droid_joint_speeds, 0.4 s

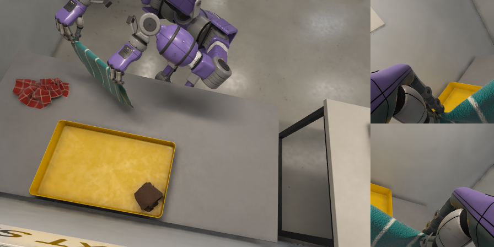R joints 154 41 -77 96 71 -87 53, 599 -152 1177, 30 0 -95, 95 0 30, 0, tips 20 34 125, 23 51 126, 6 48 126, -13 47 121. L joints 153 32 -77 94 68 -90 59, 596 87 1176, 31 0 -95, -95 0 -31, 0, tips 12 -36 125, 27 -48 125, 5 -53 126, -13 -47 122. Torso joints 290. Base. Camera 818 502 1882, -34 -16 -93, -66 75 12

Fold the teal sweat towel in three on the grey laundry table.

[0.00, -0.01, 0.00, 0.00, 0.00, 0.00, 0.00, 1.00, 0.000, 0.000, 0.000, 0.000, 0.000, 0.000, 0.000, 0.000, 0.000, 0.000, 0.000, 0.000, 0.00, 0.01, 0.00, 0.00, 0.00, 0.00, 0.00, 1.00, 0.000, 0.000, 0.000, 0.000, 0.000, 0.000, 0.000, 0.000, 0.000, 0.000, 0.000, 0.000, 0.000, 0.057, -0.151, 0.255]
